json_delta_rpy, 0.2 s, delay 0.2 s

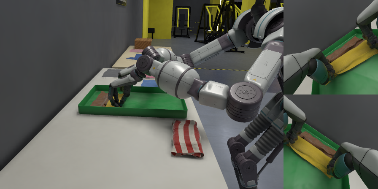R 828 79 38, 12 0 -99, 99 3 12, 0, tips 21 46 154, 29 61 154, 6 60 152. L 834 280 34, 13 -1 -99, -99 4 -13, 0, tips 21 -47 153, 31 -64 155, 6 -62 154. Base. Camera 639 1406 465, 7 -95 -32, -100 -8 2

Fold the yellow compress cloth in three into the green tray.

{"right": {"position": {"x": -0.4, "y": -0.5, "z": -0.3}, "rotation": {"roll": -0.2, "pitch": 0.5, "yaw": 0.0}}}
